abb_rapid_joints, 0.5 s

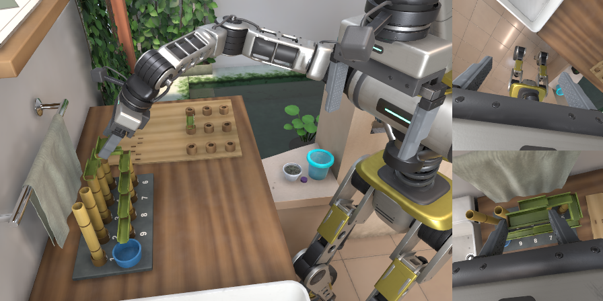R joints 108 45 -100 77 -110 75 58, 635 -341 259, 56 -25 -79, -41 -91 0, 67. L joints 160 12 -133 67 -23 105 -143, 389 109 480, 0 0 -100, 0 -100 0, 110. Torso joints 391. Base. Camera 737 333 748, -40 -66 -64, -85 53 -2
T_ROB_R: MoveAbsJ [108.2,45.2,-100.1,76.8,-109.7,74.6,58.0], vmax, fine, tool0;
T_ROB_R: g_MoveTo 66.8;
T_ROB_L: MoveAbsJ [159.6,11.6,-133.2,67.3,-23.4,105.0,-142.9], vmax, fine, tool0;
T_ROB_L: g_MoveTo 110.0;
Set_torso [391.3];
Set_base [0.0,0.0,0.0];

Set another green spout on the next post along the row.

T_ROB_R: MoveAbsJ [102.9,31.4,-99.1,56.4,-109.2,69.4,52.7], vmax, fine, tool0;
T_ROB_R: g_MoveTo 53.8;
T_ROB_L: MoveAbsJ [159.7,11.6,-133.2,67.4,-23.4,105.0,-142.9], vmax, fine, tool0;
